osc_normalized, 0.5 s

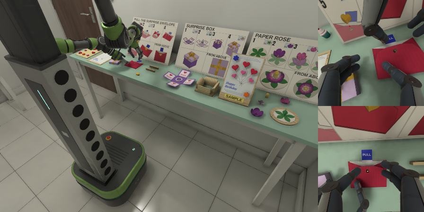R 551 3 855, 16 -3 -99, -7 -100 2, 46, tips 0 -32 146, 12 31 147, -12 31 147. L 512 83 835, 74 -1 -68, -32 -89 -33, 50, tips 0 34 145, 12 -33 147, -12 -33 146. Base. Camera -461 -794 1446, 64 40 -65, 48 -87 -7

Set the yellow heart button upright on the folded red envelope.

[-0.525, -0.352, 0.052, 0.083, 0.049, -0.431, 0.40, 0.000, 0.024, -0.005, 0.000, -0.023, -0.005, 0.000, -0.016, -0.005, -0.002, -0.001, -0.018, 0.000, 0.000, 0.000, 0.19, 0.000, 0.000, 0.000, 0.000, 0.000, 0.000, 0.000, 0.000, 0.000, 0.000, 0.000, 0.000]
